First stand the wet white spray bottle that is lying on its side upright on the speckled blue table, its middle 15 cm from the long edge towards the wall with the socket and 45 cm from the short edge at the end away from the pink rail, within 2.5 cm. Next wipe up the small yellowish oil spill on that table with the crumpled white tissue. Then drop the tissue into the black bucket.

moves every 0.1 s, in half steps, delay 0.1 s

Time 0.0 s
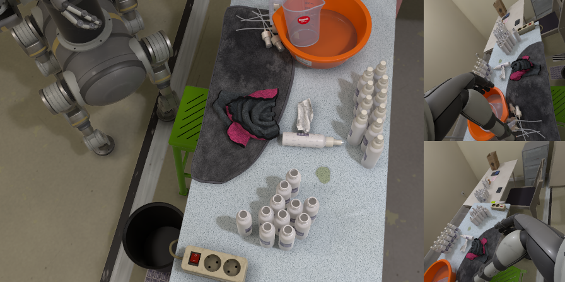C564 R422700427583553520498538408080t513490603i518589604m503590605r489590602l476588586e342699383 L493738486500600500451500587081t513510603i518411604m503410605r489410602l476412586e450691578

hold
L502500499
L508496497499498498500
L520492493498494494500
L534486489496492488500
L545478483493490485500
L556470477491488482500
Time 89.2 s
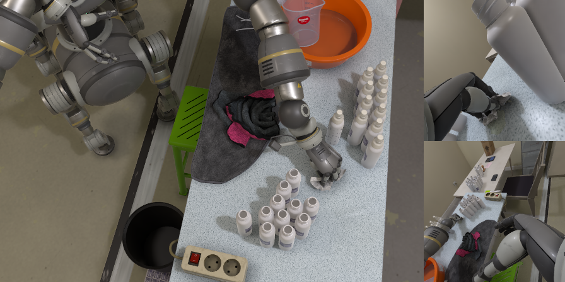C564 R425722420580555525496546411080t513490603i518589604m503590605r489590602l476588586e351721373 L541806364515597483438522575000t511460604i520458605m501459606r489462602l477460592e500740460

L475506540e523494546
L508506550
L537506532
L551506504
L536506472
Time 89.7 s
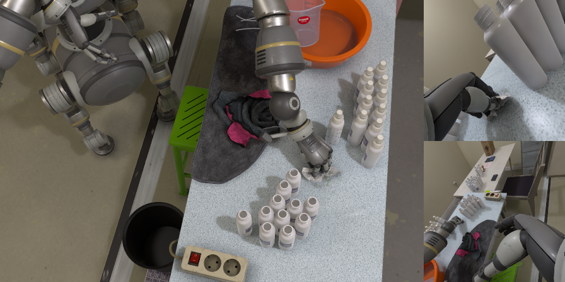C564 R425722420580555525496546411080t513490603i518589604m503590605r489590602l476588586e350721373 L538806371515597483438523575000t511460604i520458605m501459606r489462602l477460592e504738468

L509506453
L473506458e484518467
L450506478e498512494
L455506514e514498527
L472506542
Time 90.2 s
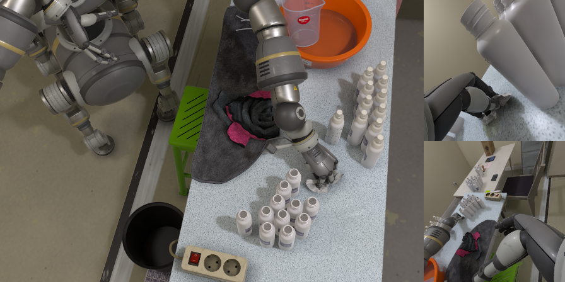C564 R425722420580555525496546411080t513490603i518589604m503590605r489590602l476588586e351721373 L538806363515597483438522575000t511460604i520458605m501459606r489462602l477460592e501741461

L509506548
L540506535
L548506501
L540506470
L505506454
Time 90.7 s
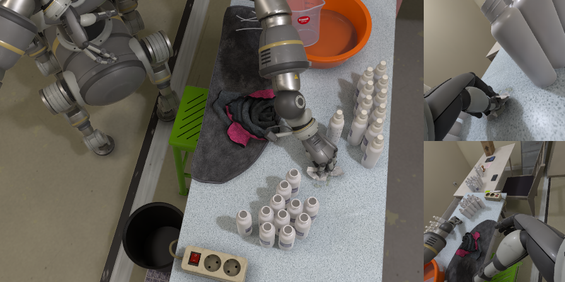C564 R425722420580555525496546411080t513490603i518589604m503590605r489590602l476588586e350721373 L541806370515597483438522575000t511460604i520458605m501459606r489462602l477460592e504740467

L477506454
L477506470
L489506489
hold
hold
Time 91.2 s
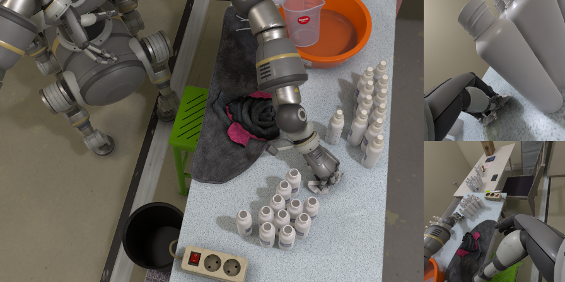C564 R425722420580555525496546411080t513490603i518589604m503590605r489590602l476588586e351721373 L540806362515597483438522575000t511460604i520458605m501459606r489462602l477460592e500741459

hold
hold
hold
L476506511
L457506526
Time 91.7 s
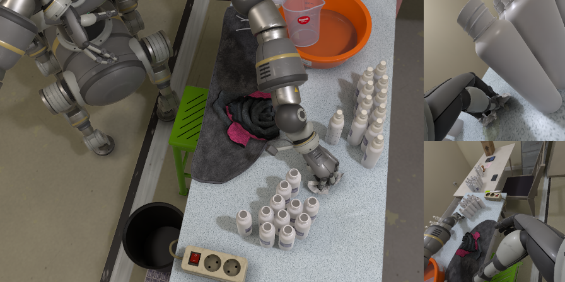C564 R425722420580555525496546411080t513490603i518589604m503590605r489590602l476588586e351721373 L540806362515597483438522575000t511460604i520458605m501459606r489462602l477460592e500741459

L476506544
L509506551
L537506532
L550506502
L535506470
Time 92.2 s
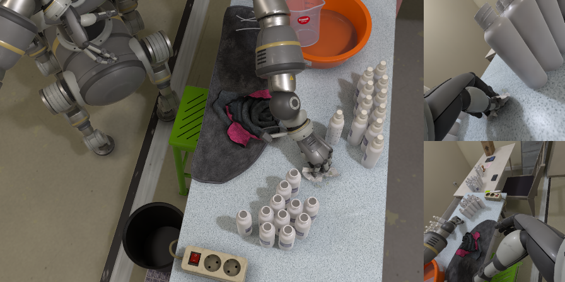C564 R425722420580555525496546411080t513490603i518589604m503590605r489590602l476588586e350721373 L538806371515597483438523575000t511460604i520458605m501459606r489462602l477460592e504739468

L508506451
L473506458
L450506481
L454506515
L475506542
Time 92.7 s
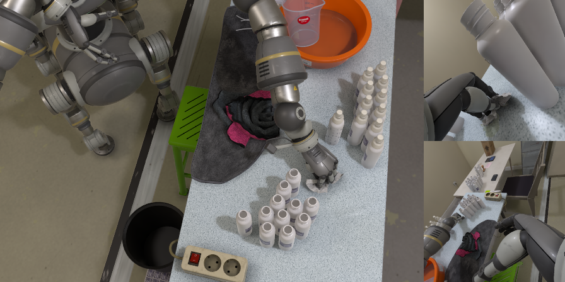C564 R425722420580555525496546411080t513490603i518589604m503590605r489590602l476588586e351721373 L538806363515597483438522575000t511460604i520458605m501459606r489462602l477460592e501740460

L511506547
L540506535
L548506501
L540506470
L503506452
